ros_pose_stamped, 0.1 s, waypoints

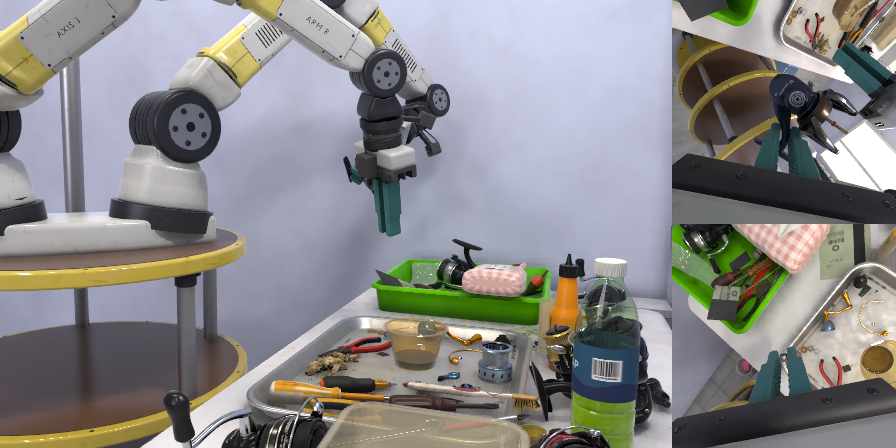R 239 487 187, -20 21 -96, 98 12 -17, 12. L 59 518 271, 27 -77 -58, 73 -23 65, 13. Camera 1144 -26 314, -90 41 -12, 41 91 1
right_pose: {position: {x: 0.2394, y: 0.4875, z: 0.1874}, orientation: {x: -0.665, y: -0.733, z: -0.012, w: 0.145}}
right_gripper: {position: 0.0116}
left_pose: {position: {x: 0.0595, y: 0.5180, z: 0.2707}, orientation: {x: 0.780, y: 0.423, z: -0.074, w: 0.455}}
left_gripper: {position: 0.0134}

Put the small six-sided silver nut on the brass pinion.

right_pose: {position: {x: 0.2148, y: 0.4864, z: 0.2625}, orientation: {x: -0.366, y: -0.902, z: -0.092, w: 0.210}}
right_gripper: {position: 0.0000}
left_pose: {position: {x: 0.0592, y: 0.5180, z: 0.2707}, orientation: {x: 0.781, y: 0.426, z: -0.074, w: 0.450}}
left_gripper: {position: 0.0000}
